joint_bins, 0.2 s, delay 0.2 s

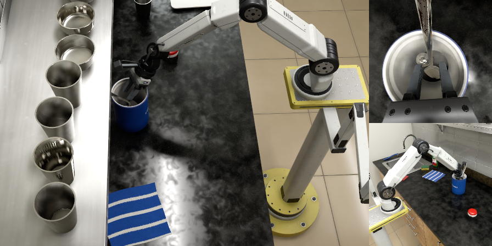R joints 7 46 88 -124 -23 -77, 722 -9 146, 54 26 -80, 39 -92 -4, 28. Camera 639 956 1476, -6 -53 -84, -100 6 4

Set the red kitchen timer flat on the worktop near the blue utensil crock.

130 119 137 129 127 125 103
